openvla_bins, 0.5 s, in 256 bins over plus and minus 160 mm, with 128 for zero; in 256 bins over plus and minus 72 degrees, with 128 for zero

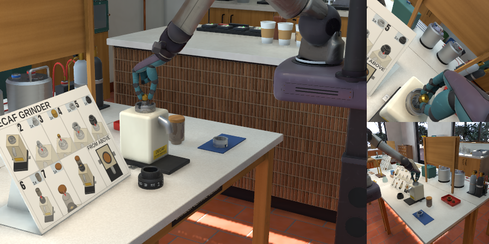R -120 -85 1787, -1 95 30, -91 -13 39, 13, tips 15 28 124, 25 57 127, 6 55 127, -10 43 56, -22 41 51. Base. Camera 675, 1 -95 -30

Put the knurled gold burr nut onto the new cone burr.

128 128 128 128 128 128 84 128 125 128 127 139 127 128 138 127 128 126 133 128 126 132 128 128 128
